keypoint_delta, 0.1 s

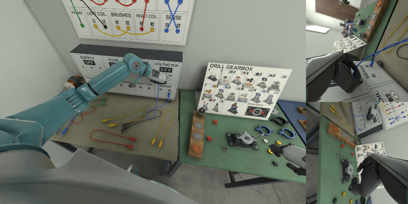R 468 455 105, 35 92 19, -47 0 88, 11, tips 18 28 106, 17 66 108, 6 43 74. L 37 439 506, 11 83 54, -98 0 20, 0, tips 18 -40 106, 20 -49 107, 7 -45 63. Base. Head 21 51. Camera 618, 0 77 64, 100 0 0

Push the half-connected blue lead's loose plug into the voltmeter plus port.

R501501502502500495497500503t500500500i500500499m500500500 L501495513502500503502500502t504474481i506521480m500500500 B500500500
